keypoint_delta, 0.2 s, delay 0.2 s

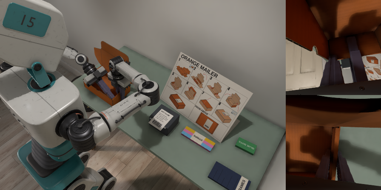R -135 1035 886, 0 100 0, 75 0 -66, 17. L -181 987 848, 62 56 -55, 67 0 75, 0. Base. Camera 1062, -1 76 66, 100 1 0

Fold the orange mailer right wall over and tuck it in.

R500497501490501507507501492 L501500500498502501498502501 B500500500
